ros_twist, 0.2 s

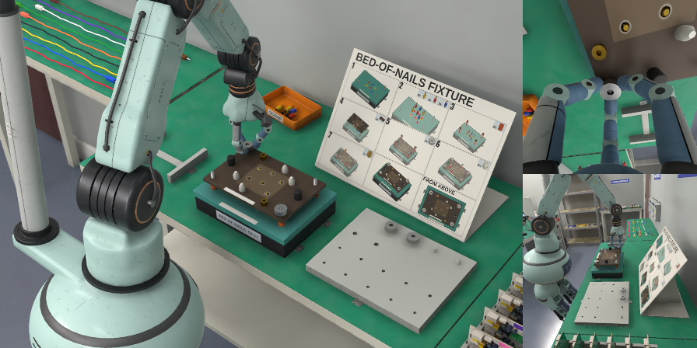R 421 104 912, 1 0 -100, -71 70 -1, 22, tips 0 -19 147, 17 9 147, -16 10 146. Base. Camera -673 -949 2081, 56 52 -64, 65 -76 -5

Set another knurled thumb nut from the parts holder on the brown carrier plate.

twist: {linear: {x: 0.001, y: 0.003, z: 0.000}, angular: {x: 0.00, y: -0.01, z: -2.25}}
gripper: {position: 0.008}
thumb: {thumb_x: 0.000, thumb_y: 0.008, thumb_z: -0.003}
index: {index_x: -0.001, index_y: -0.001, index_z: 0.005}
middle: {middle_x: -0.007, middle_y: -0.006, middle_z: 0.001}
cmd_vel: {linear: {x: 0.000, y: 0.000}, angular: {z: 0.00}}
